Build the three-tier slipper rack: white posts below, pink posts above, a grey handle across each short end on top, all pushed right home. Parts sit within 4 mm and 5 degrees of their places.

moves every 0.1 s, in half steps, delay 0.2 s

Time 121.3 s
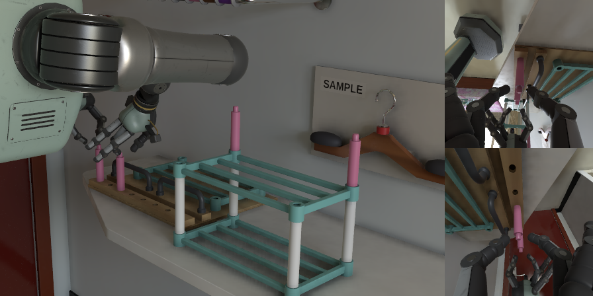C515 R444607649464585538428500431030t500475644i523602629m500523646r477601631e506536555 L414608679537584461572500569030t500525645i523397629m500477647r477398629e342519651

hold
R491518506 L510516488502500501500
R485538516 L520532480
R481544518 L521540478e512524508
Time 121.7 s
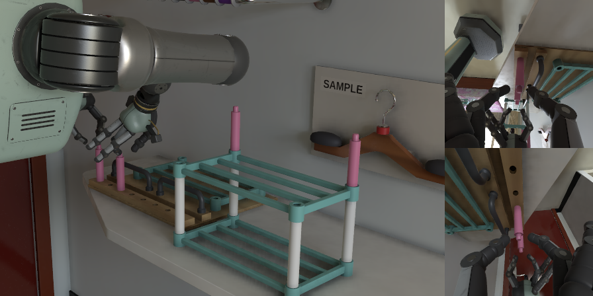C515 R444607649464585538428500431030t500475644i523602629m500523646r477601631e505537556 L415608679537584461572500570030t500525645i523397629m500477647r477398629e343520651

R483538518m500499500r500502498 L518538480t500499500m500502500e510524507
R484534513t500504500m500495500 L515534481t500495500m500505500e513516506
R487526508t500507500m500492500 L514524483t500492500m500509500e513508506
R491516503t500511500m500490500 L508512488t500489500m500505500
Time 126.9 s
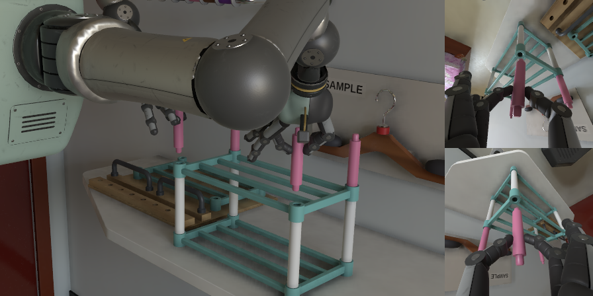C515 R541571523500585553400499501014t500483643i523579645m500514645r477584643e511523418 L482571583551585486528499596013t500516644i523415642m500485646r477422645e399496649

R496498499
hold
hold
R497498501
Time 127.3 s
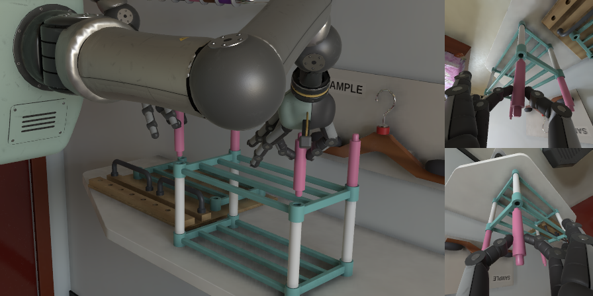C515 R541572523500585553400499502014t500483643i523579645m500514645r477584643e511523417 L482572583551585485528500596013t500516644i523415642m500485646r477422645e399496649

hold
hold
hold
hold
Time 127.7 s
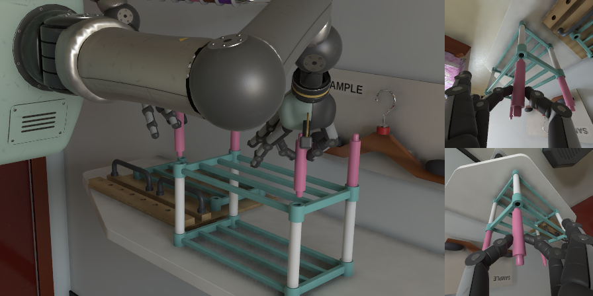C515 R541572523500585553400499502014t500483643i523579645m500514645r477584643e511523418 L483572582551585485528500596013t500516644i523415642m500485646r477422645e400496649

R493498503 L494500501
hold
hold
hold
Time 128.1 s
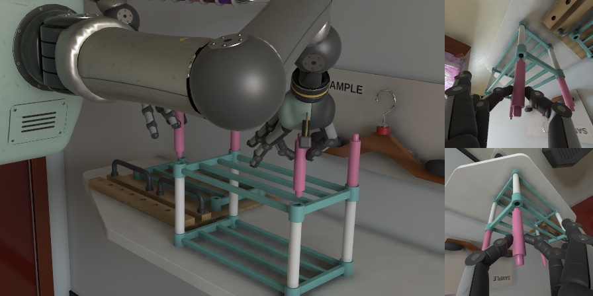C515 R541572523500585553400499502014t500483643i523579645m500514645r477584643e511523418 L482572583551585485528500596013t500516644i523415642m500485646r477422645e399496649

R496500499 L497502501499500502500e500496500
R494504498 L498506503
R492506497 L499508504496500502500
R492508497 L499512504
R494514498 L498516503497500501500
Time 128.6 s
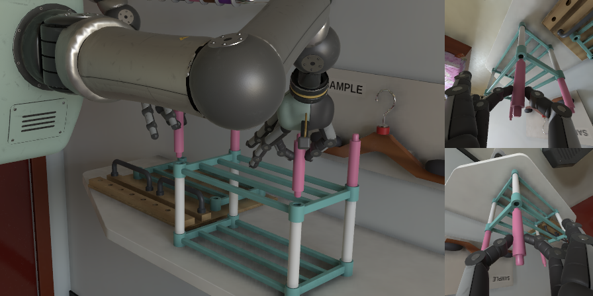C515 R540573523500585553400499502014t500483643i523579645m500514645r477584643e510523417 L482573583550585485528501596013t500516644i523415642m500485646r477422645e399497649

R497520498 L497520501
R498522499 L498524499
R497522501 L497522498
R497514501 L496514499
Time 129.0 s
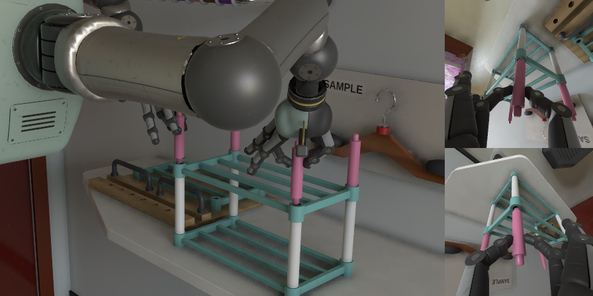C515 R540577522500585553400499502014t500483643i523579645m500514645r477584643e510523416 L483577583550585483528503596013t500516644i523415642m500485646r477422645e400500650

hold
hold
hold
Lt500477489m500537479
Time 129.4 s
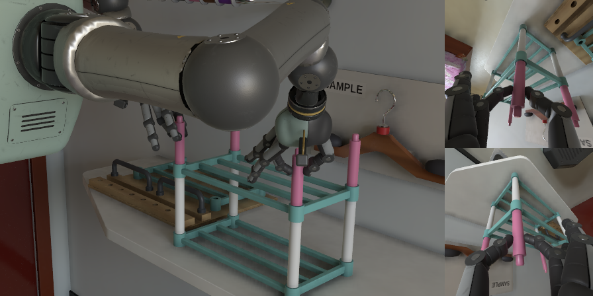C515 R540579522501585553400500502014t500483643i523579645m500514645r477584643e509523416 L483579583550585483528503596013t500516644i523415642m500485646r477422645e400501650

Lt500487495i500501500m500532484r500501500
Lt500509506i500505502m500502502r500502500
Lt500539507i500508503m500471507r500503501
Lt500552503i500509503m500446502
Lt500546499m500446499r500502501
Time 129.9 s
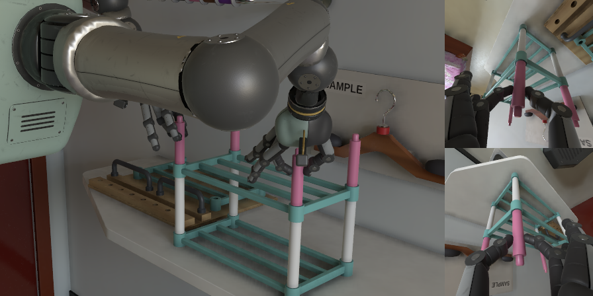C515 R540579522501585553400500502014t500483643i523579645m500514645r477584643e509523416 L483579583550585483528503596017t500520646i523418644m500486647r477424646e400501650

Lt500532494
Lt500517494m500482495
Lt500511496
Rt500521490m500468483r500504498 L494492501
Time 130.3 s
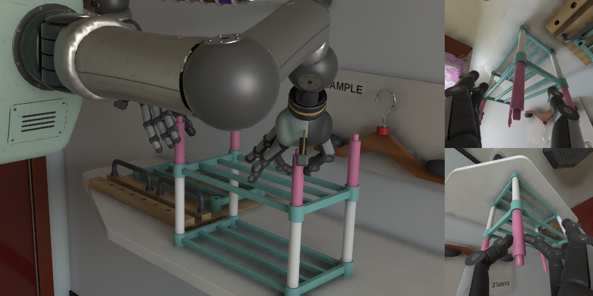C515 R540579523500585553400499502014t500483643i523579645m500514645r477584643e509523416 L483580583550585483528503596114t500566649i523426646m500434649r477426646e400502650

Rt500508497m500488496r500501499 L478464507t500504499
R494498501t500499500m500500501r500499500 L463440516t500499500i500503501m500501500r500502500
Rm500501500r500499501 L461454541505504503500t500494500i500506500m500505500r500505500e436472506
R494498501t500499500 L469486568512510508500t500491500i500509500m500508500r500508500
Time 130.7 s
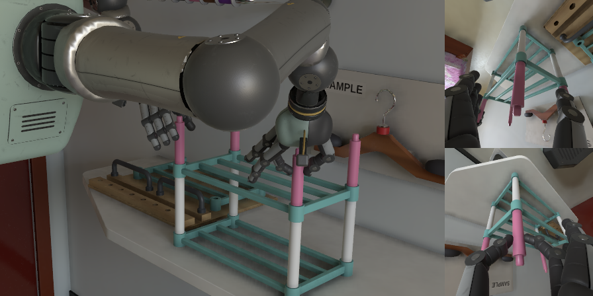C515 R540579523500585553400499502015t500483644i523579645m500515646r477585642e509523416 L480575584550585483528503596126t500576645i523426646m500426647r477426647e394498651

R499498502t500499500m500500499 L483520584512514510500t500490500i500511500m500510500r500510500
Rt500497500i500504498m500503499r500502499 L492544593514514512500t500491500i500511500m500511500r500511500
Rt500495500m500504499r500503498 L494554597517514511500t500492500i500511500m500511500r500511500
R496492495i500504498m500505500 L493554594518516512500t500493499i500511500m500511500r500511500
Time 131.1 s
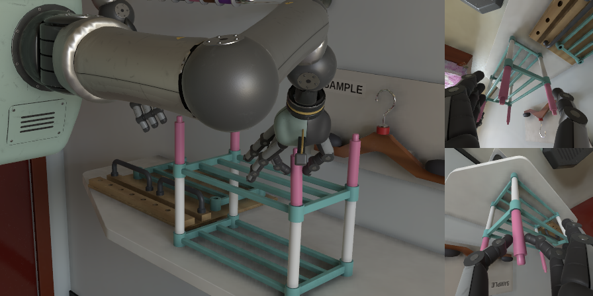C515 R540579523500585553400499502019t500480644i523579645m500517646r477585643e510523417 L475574599543589486535498594113t500566646i523437647m500436647r477436647e384500653

R494462477i500509495r500507496 L492554593518516512500t500494499i500505500m500510500r500510500e501510503
R497434457t500497501i500514491m500504501r500506496 L492552593517514511500t500494499i500505500m500504500r500504500
R513430439503494499500t500494501i500516490m500506501r500511492 L492550593517514511500t500493500i500504500m500504500r500504500
R531440427506488499500t500491501i500513491m500509501 L492554593518514512500t500498500i500502500m500501500r500501500
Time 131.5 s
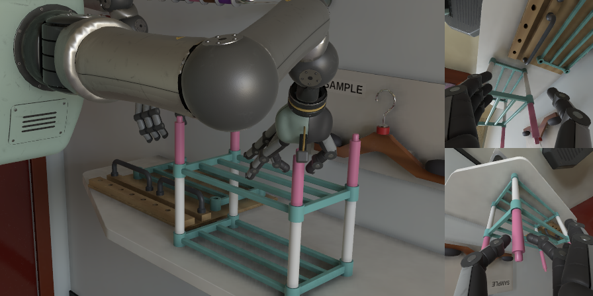C515 R540574520500585553400499502028t500476644i523585641m500522646r477588641e506523414 L474587620534594493547490588092t500558645i523447647m500448647r477448647e383503654

R543456428506484499500t500488501i500508494m500511501r500507494e477478487 L496554593519514510500t500490501i500508500m500508500r500508500
R546468434504484501500t500487500i500504497m500512500r500507494e487464491 L496554593517516511500t500500499i500501500m500501500r500501500
R540476447504486501500t500487500m500513500r500506495e496466499 L493554594517516511500t500497500
R528482461504490498500t500489500m500510500e497476501 L493552591517514511500t500495500i500502500m500502500r500502500
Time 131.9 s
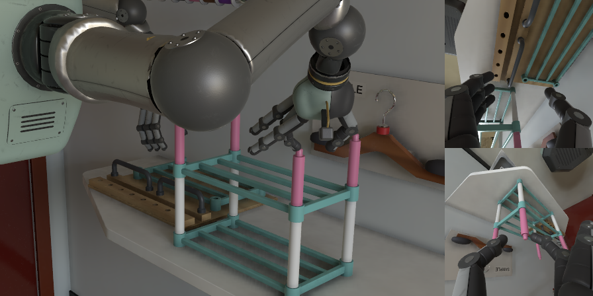C515 R547562505496583556400500493046t500468645i523600632m500531647r477597634e501518411 L472599641525597501557484580083t500553646i523452647m500452647r477452647e386507655

R513490477t500493500e499486502 L493548584518514509500t500498500i500499500m500499500r500499500
Ri500501499 L493540572514512507500
R497498501500500500500 L493534558512508508500
L496524546508506505500
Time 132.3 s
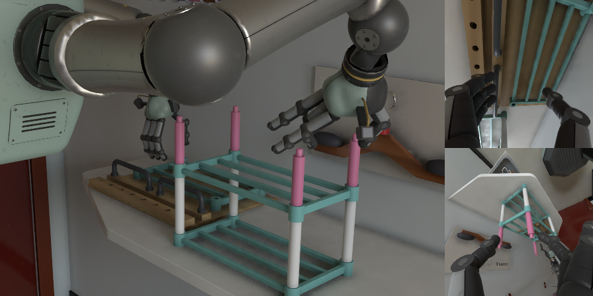C515 R553559498492582557401500487066t500457645i523602630m500542647r477603629e500515410 L471609658518598509567481572079t500550645i523453647m500453647r477453647e390509655

R497498501 L496512524506504502500
hold
L496498499
hold
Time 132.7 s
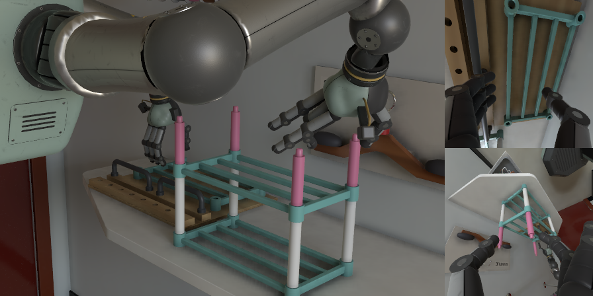C515 R553559498492582557401500486069t500456645i523602629m500542647r477603629e500515411 L471615668515598514571479567081t500550645i523452647m500452647r477452647e393511654

L499502502499500502500
L508520510488500511500
L516538515480500520500
L516548515480500520500
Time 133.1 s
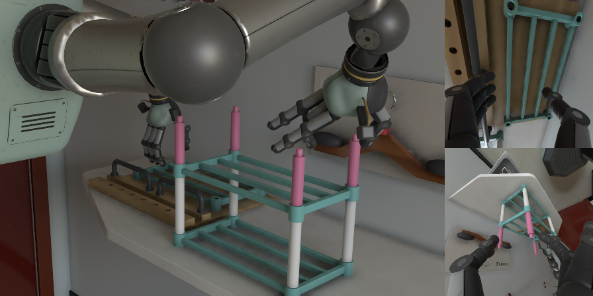C515 R553559498492582557401500486069t500456645i523603629m500542647r477603629e500515411 L471615668513598513571481567081t500550645i523452647m500452647r477452647e397512654

L512548510486500515500
L504550505493500507500
L497552501t500499500i500502500m500501500r500501500
L493550500t500495500i500505500m500504500r500504500
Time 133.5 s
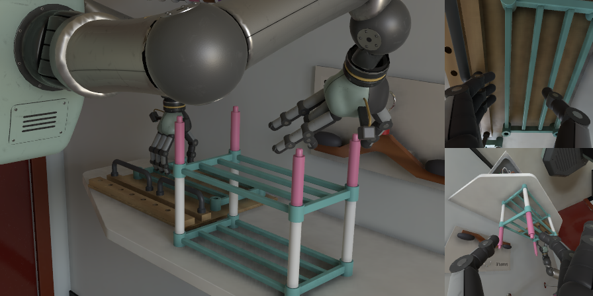C515 R554560498492582557401500487069t500456645i523603629m500542647r477603629e500515411 L474624671501600501573499569081t500550645i523452647m500452647r477452647e409518650

L497542501t500492500i500508500m500508500r500508500
L500524500t500489500i500511500m500510500r500511500
L500506500500500500500i500505500m500510500r500511500
Lt500493500i500505500m500504500r500505500
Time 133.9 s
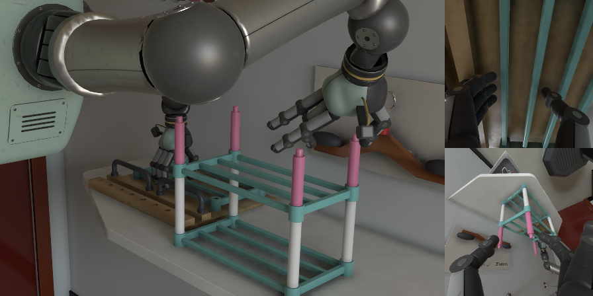C515 R553559498492582557401500487069t500456645i523603629m500542647r477603629e500515411 L474636671500600500573500569072t500546645i523457647m500456647r477456647e413526648

L496498499t500497499m500502499
Lt500484497i500510499m500508499r500508499
Lt500471492i500515497m500515497r500515497
Lt500467491i500517497m500517497r500517497
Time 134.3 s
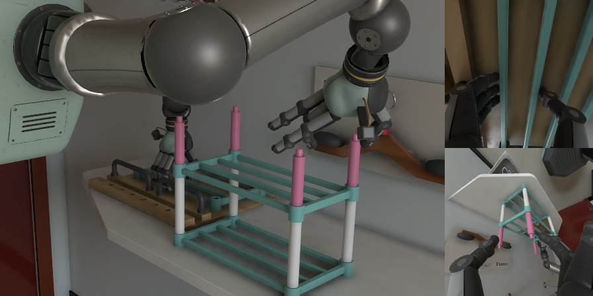C515 R553559498492582557401500487069t500456645i523603629m500542647r477603629e500515411 L474636671500600500573500569064t500542645i523461647m500461647r477461647e413526649

Lt500466490i500519496m500519496r500519496
L496494499t500468491i500518497m500518497r500518497
L494476498501500498500t500470492m500517497
L492452495506500494500i500517497r500517497
L483428486513500487500t500471493m500516498e436444525
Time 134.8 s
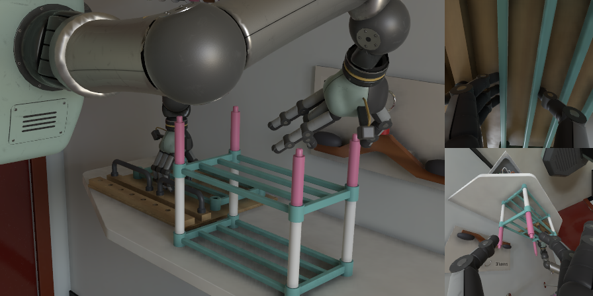C515 R553559498492582557401500487069t500456645i523603629m500542647r477603629e500515411 L474635671500600500573500569061t500540645i523462646m500462646r477462647e412525649

L470412476520500477500i500516498r500516498e404434530
L458410463522500474500
L448418452521500475500t500472494m500515498
L446428440513500484500
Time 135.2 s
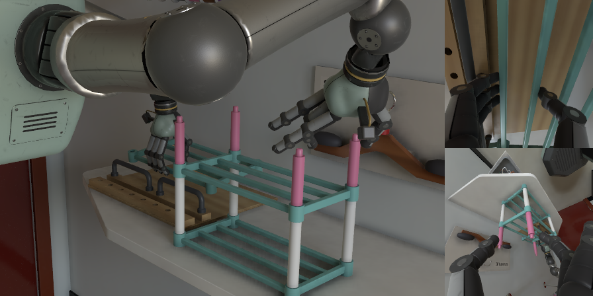C515 R553559498492582557401500486069t500456645i523603629m500542647r477603629e500515411 L470620668511599511572484568061t500540645i523462646m500462647r477462647e399515653

L444434432t500473494
L447438432500500500500
L448436430e464464493
L457426431e477454487
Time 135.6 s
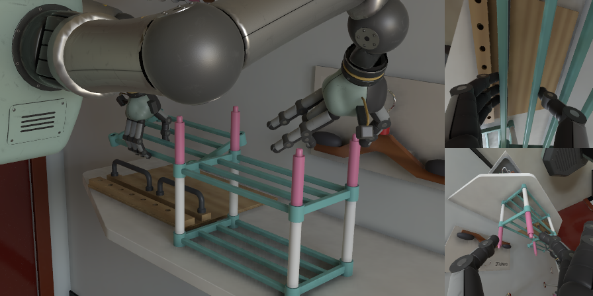C515 R553559498492582557401500486069t500456645i523603629m500542647r477603629e500515411 L459605655521596519569472566061t500540645i523462646m500462647r477462647e379507656

L469416434498500503500
L488410445495500504500
L507406452494500506500e516428472
L520402455494500506500e527414463
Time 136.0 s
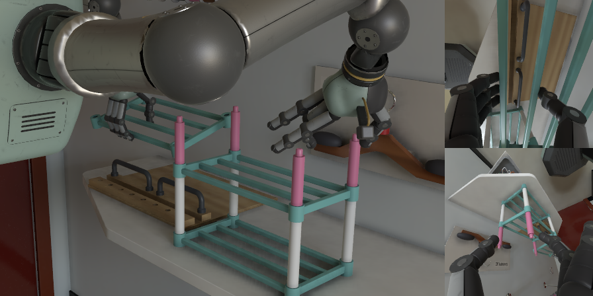C515 R553559498492582557401500486069t500456645i523603629m500542647r477603629e500515411 L451588641519596519569473567061t500540645i523462646m500462647r477462647e373498653

L527400458494500506500e531410453
L533408453494502506500e538424453
L542418444494502506500e548428448
L551450433494500506500e566440447
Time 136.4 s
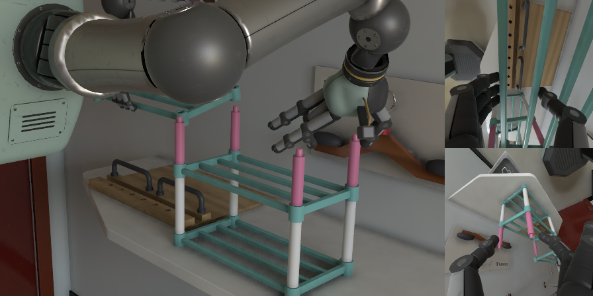C515 R553559498492582557401500486069t500456645i523603629m500542647r477603629e500515411 L456568632516598515570478568061t500540645i523462646m500462647r477462647e377482646

L560476422494500506500e584460452
L564494417495500504500e591480459
L566498414495500504500e591490459
L563498415495500504500e589496456
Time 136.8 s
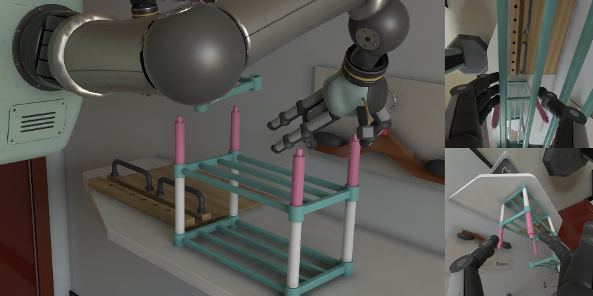C515 R553559497492582557401500487069t500456645i523603629m500542647r477603629e500515411 L468559616511599511571485568061t500540645i523462646m500462647r477462647e391469635

L563498415493500503500e585500451
L562496416494500501500e580502447
L561496418496500502500e579504442
L563498415495500504500e581508436
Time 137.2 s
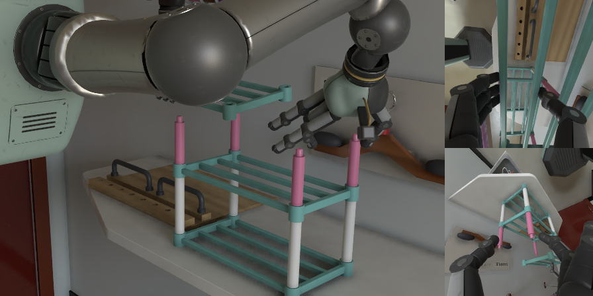C515 R553559498492582557401500487069t500456645i523603629m500542647r477603629e500515411 L485559596507600507572491569061t500540645i523462646m500462647r477462647e414468622

L565498416495500504500e575512430
L564498417496500502500e571514425
L561498418496500502500e565516423
L557496425494500501500e558518423
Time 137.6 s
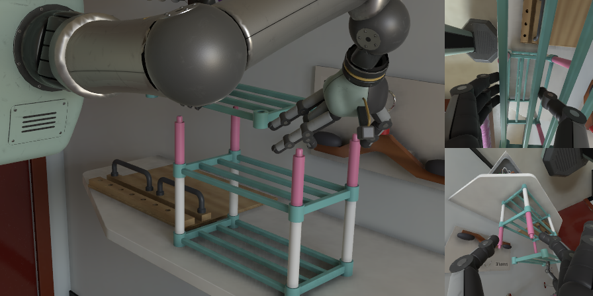C515 R553559498492582557401500487069t500456645i523603629m500542647r477603629e500515411 L498559580503600504572495569061t500540645i523462646m500462647r477462647e427469611

L547498435494500501500e547518428
L535502451
L523506469498500499500
L509504487
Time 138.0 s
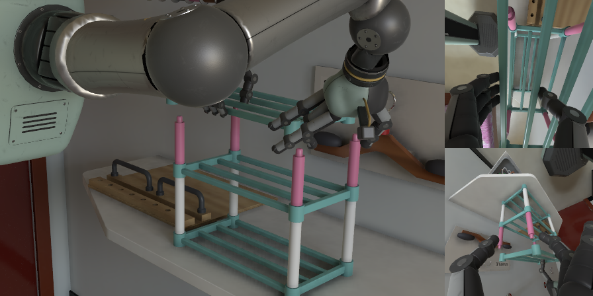C515 R553559497492582557401500487069t500456645i523603629m500542647r477603629e500515411 L511559564500600500572500570061t500540645i523462646m500462647r477462647e440473595

L501500496
hold
hold
hold
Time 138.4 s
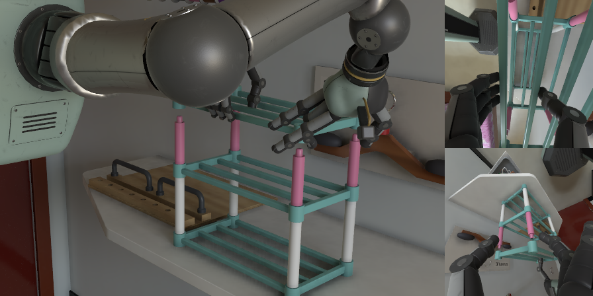C515 R553559498492582557401500486069t500456645i523603629m500542647r477603629e500515411 L513561561500600499572500570061t500540645i523462646m500462647r477462647e443475590

L496502502501502498500
L495506504501502496500
L497508505
L495510504499502497500
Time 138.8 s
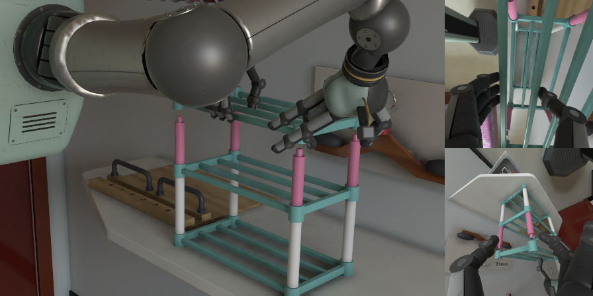C515 R553559497492582557401500487069t500456645i523603629m500542647r477603629e500515411 L513562562501600500572500569061t500540645i523462646m500462647r477462647e443475591

L496516502
L496520499
L496522499
L497522501
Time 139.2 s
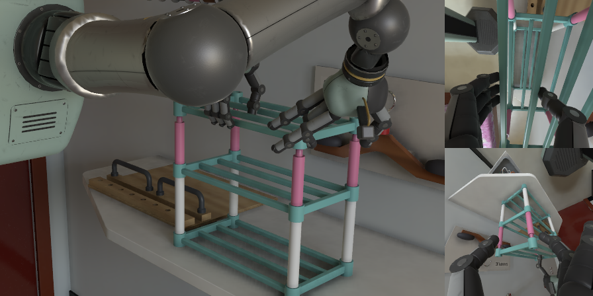C515 R553559498492582557401500486069t500456645i523603629m500542647r477603629e500515411 L513565562502600499573499568061t500540645i523462646m500462647r477462647e443476593

L496512502
L494504501
L496504499501500498500
L497504501
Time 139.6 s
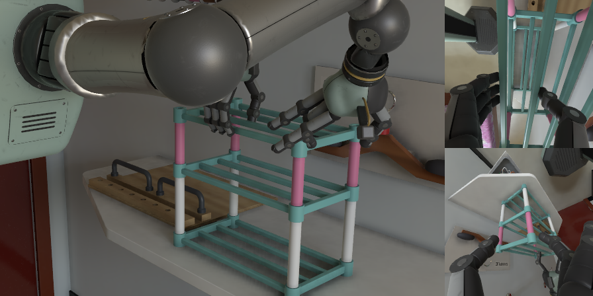C515 R553559497492582557401500487069t500456645i523603629m500542647r477603629e500515411 L513568562502600499573499568061t500540645i523462646m500462647r477462647e444478594

Rt500499500m500501500
Rt500495501i500496503m500505501r500496503
Rt500485503i500487510m500514502r500488509
Rt500476502i500478515m500525501r500482513
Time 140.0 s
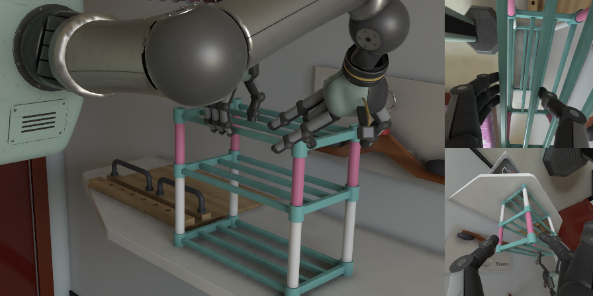C515 R553559498492582557401500487070t500455645i523602630m500543647r477602630e500515411 L513568562502600499573499568061t500540645i523462646m500462647r477462647e444478594

Rt500474499i500476514m500526499r500476514
Rt500480498i500481510r500481510
Rm500510498
Rt500493498m500504499
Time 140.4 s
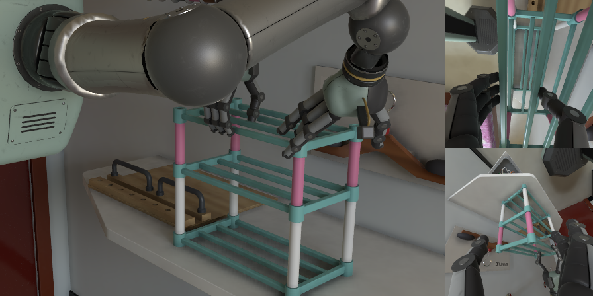C515 R553559498492582557401500487122t500430646i523578645m500570648r477579645e500515411 L513568562502600499573499568061t500540645i523462646m500462647r477462647e444478594

Rt500498499
Rt500501499i500498500m500498500r500497500 L496506502t500479497i500512499m500511499r500512498
Rt500505500i500495500m500495500r500494500 Lt500493500i500504500m500504500r500504500
Rt500508500i500492500m500492500r500491500 L496504502t500501500i500499500m500499500r500499500
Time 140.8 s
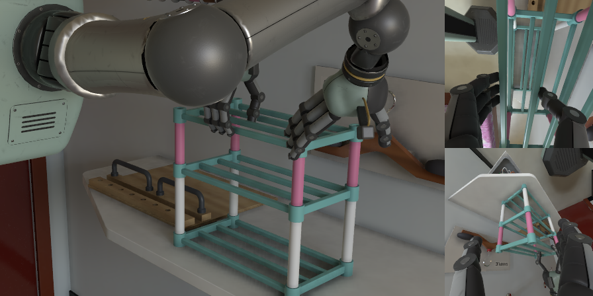C515 R553559498492582557401500487126t500426645i523573647m500573647r477573647e500515411 L513568562502600499573499568061t500540645i523462646m500462647r477462647e444478594

Rt500510500i500490500m500490500r500490500
Rt500510500i500489500m500490500r500490500 L496502502i500499500m500499500r500499500
Rt500508499i500490499m500490499r500489499 L497500501500500500500t500501500i500499500m500499500r500499500
Rt500507499i500490499m500490499r500489499 Lt500503500i500497500m500497500r500497500
Rt500506500i500490500m500490500r500489500 Lt500507500i500493500m500493500r500493500
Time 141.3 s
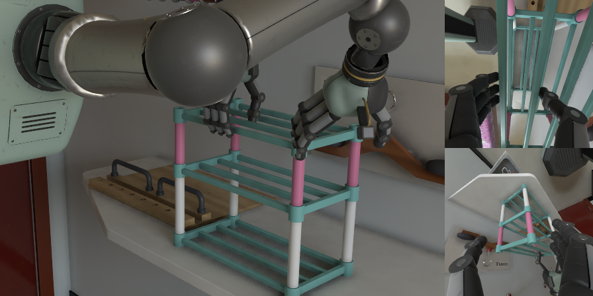C515 R553559498492582557401500487109t500435646i523562647m500562647r477562647e500515411 L513568562502600499573499568065t500542645i523460646m500460647r477460647e444478594

R494498506t500506500i500489500m500490500r500489500 L494492501t500510500i500490500m500490500r500490500
R486494536504502505500t500507500i500488500m500489500r500488501e508490505 L494466501t500508500i500492500m500492500
R473490571510502511500t500508500i500488500m500488500r500488500e516484513 L489442505t500505500i500496500m500496500r500495500
R463488593513504513500t500509500i500489500m500488500r500488500e524498518 L471446526501500498500t500502500
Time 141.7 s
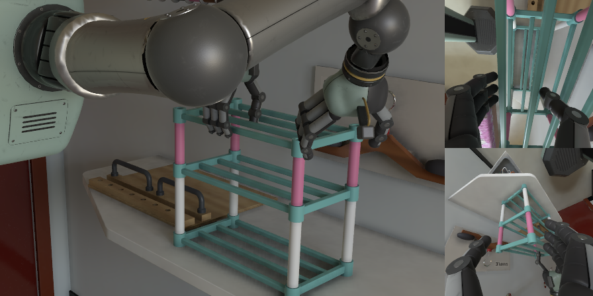C515 R553559498492582557401500487091t500442645i523550647m500551647r477550646e500515411 L513568562502600499573499568075t500547645i523454647m500454647r477454647e444478594

R461486603515504514500t500510500i500489500m500488500r500488500 L450466551502500497500
R461486606515504514500t500510500i500488500m500488500r500488500 L439484568
R461492606515504514500t500510500i500488500m500488500r500488500 L437494574504500498500t500497500i500502500m500501500r500501500
R463498605516504513500t500510500i500488500m500488500r500490500 L437498571504500498500t500493500i500505500m500505500r500504500
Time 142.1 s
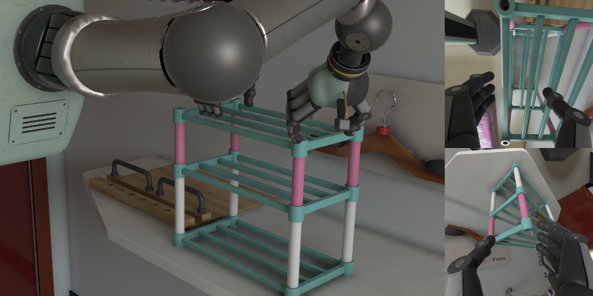C515 R546557519486575565401491489066t500452645i523536647m500536647r477534647e508516416 L506558569504600501573497568083t500551645i523450647m500450647r477450647e434471603

R460500601517504514500t500510500i500495500m500495500r500495500 L436496568504500498500t500490500i500509500m500508500r500508500e444486556
R457500599516504515500t500511500i500495500m500495500r500496500 L436496568504500498500t500489500i500511500m500511500r500510500e439486553
R452498598513504513500t500512500 L435498570504500498500i500512500m500512500r500511500e437492552
R440498595500496500500t500512500 L434500571504498498500i500512500m500512500r500511500e437498552
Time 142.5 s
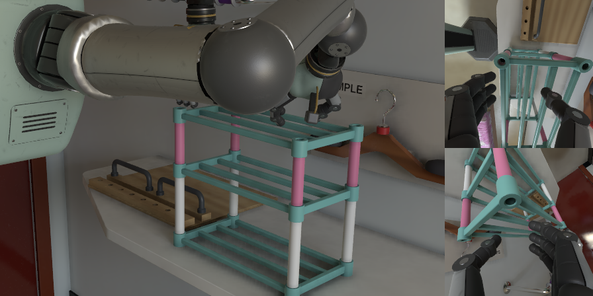C515 R537556542480565573402481491044t500462645i523524647m500525647r477524647e516521423 L493557585506600503573494568072t500545645i523456647m500455647r477454647e421468617

R429496590487488484500t500507498i500495499m500495499r500495499 L437506571504498498500t500495500i500512500m500512500r500512500e438502548
R421494584479484477500t500502499i500499500m500499500r500499500 L440520570504500498500t500492500i500512500m500512500r500512500e443510546
R417494579478484476500t500503500e578504651 L443536565t500490500i500510500m500511500r500512500e449518545
R416494577478484476500t500506499i500499500m500498500r500499500e561468655 L445544562504500498500t500488500i500505500m500505500r500506500
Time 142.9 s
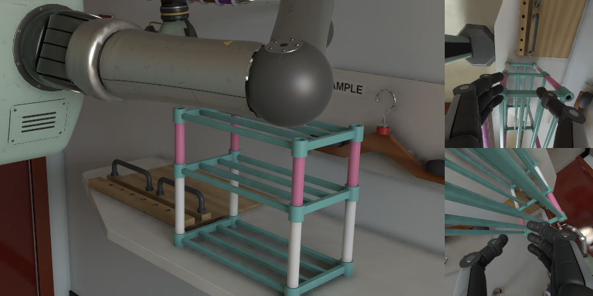C515 R524556562479568570402484486030t500473645i523521646m500521646r477521646e533528444 L480559600508600506572490569052t500539645i523469647m500469647r477467647e406469628

R413494577476484475500t500515496i500494498m500494498r500494498e545436666 L446546560t500489500i500504500m500504500r500506500
R411494578476484475500t500501500i500501500m500501500r500501500e523408666 L448548561504500498500t500492498i500505499m500505499r500505499
R411494578476484475500t500498501e497392665 L450550565502500497500t500499500i500501500m500502500r500502500
R412494579478482476500e471382658 L452548566503500495500t500498500i500501500
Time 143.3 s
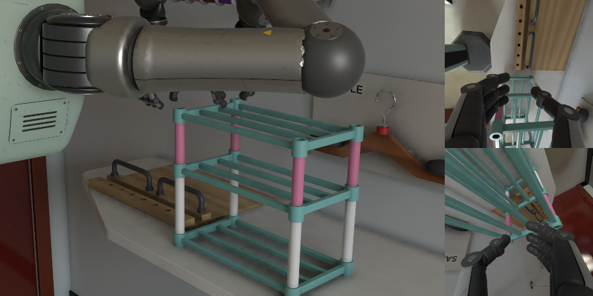C515 R509556577484581557403496477023t500478644i523520646m500519646r477519646e541521469 L470567612509599507572488568035t500528645i523476647m500476647r477475647e398472635

R413498577478482476500e446380649 L453548565504498498500t500493498i500503499m500503499r500504499
R417516572478484476500e424388641 L456548564504498498500t500484495i500508498m500508498r500509497
R421536565478484476500e405404634 L456548564505500496500t500500501i500499500m500499500r500500499
R428552563478482476500e392426628 L456548564t500503502i500497501r500497501
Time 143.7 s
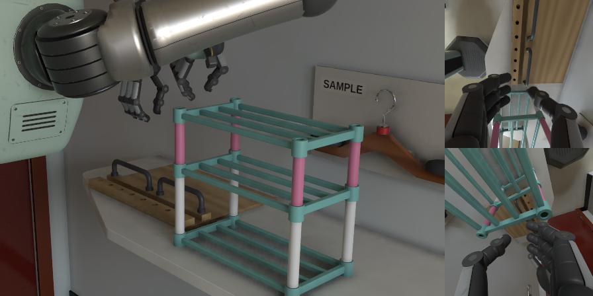C515 R488556595496592538408511463027t500477645i523521646m500521646r477521646e531490511 L459580628511599510572485568025t500523644i523480646m500480646r477479647e384481645

R432560560479482477500e389462628 L458546564504500498500e449560531
R438568558478484476500e389494626 L457548565504500498500t500504501r500497501e447564530
R447576556478484479500e385512616 L457550565505498496500e443566525
R470586545483486482500e411530592 L458548564505498496500e443564518
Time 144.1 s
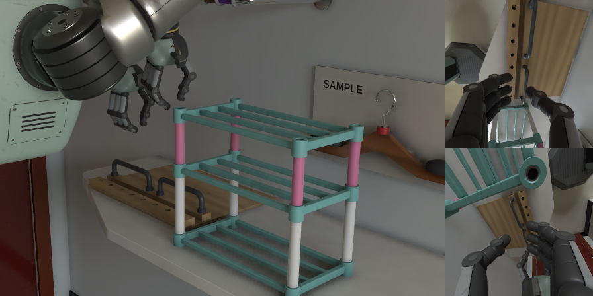C515 R475566607507597524415519451027t500477645i523521646m500522646r477521646e513479532 L450589641513598512572482568025t500522645i523479646m500479646r477479646e375489650

R494596534488490485500e441550571 L458546561504500498500e444566513
R513604528490492489500e458564561 L461546560504500498500e444562509
R522604524492492490500 L463544560504500498500e447558504
R522596521492492490500 L464540555504500498500e452550500
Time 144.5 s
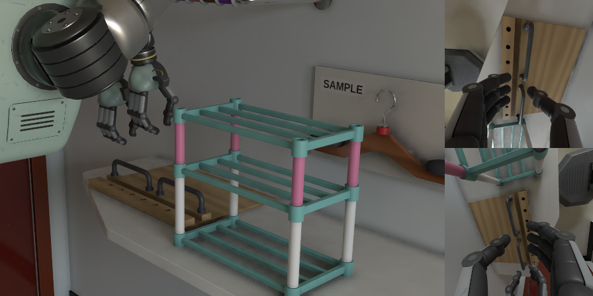C515 R469588619521597511424523439027t500476645i523521646m500522646r477521646e491489556 L440602657516598514571479567028t500524645i523478647m500478646r477478647e359507654

R517582518494494491500e473570537 L467536547504500498500
R513564513494496494500e487570527 L473528535504500498500
R512550508496496495500 L482518524
R508524503 L492508512
